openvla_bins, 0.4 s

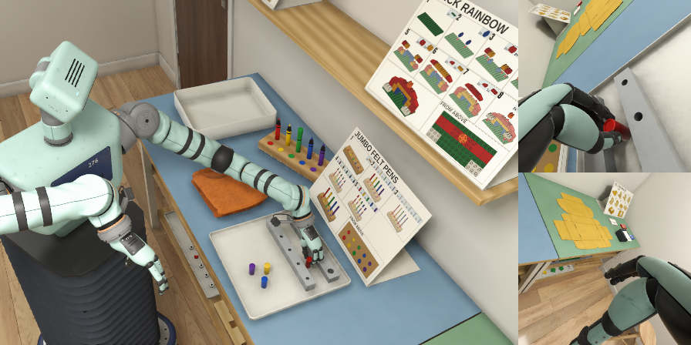R -231 209 1057, -5 74 67, 81 42 -41, 81, tips 13 -10 103, 18 89 104, 3 90 105. L 152 260 1574, -4 74 67, -65 -53 54, 12, tips 14 -29 105, 18 -56 107, 3 -51 107. Base. Camera 2064, 5 -74 -67

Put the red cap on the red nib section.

128 128 128 128 128 128 255 128 128 128 128 128 128 128 128 128 129 113 114 128 128 128 0 128 127 128 128 128 128 128 128 128 128 128 128
